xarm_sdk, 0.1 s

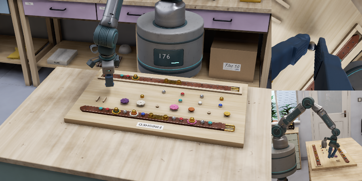R 471 -239 73, -31 -7 -95, -93 -18 32, 14. Camera 1890 63 888, -85 -11 -51, -11 99 -3
arm.set_servo_cartesian([471.1, -238.9, 72.8, 161.3, -0.3, -78.8])
arm.set_gripper_position(133)

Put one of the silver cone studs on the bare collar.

arm.set_servo_cartesian([448.0, -202.1, 79.5, 160.7, -0.2, -83.3])
arm.set_gripper_position(121)
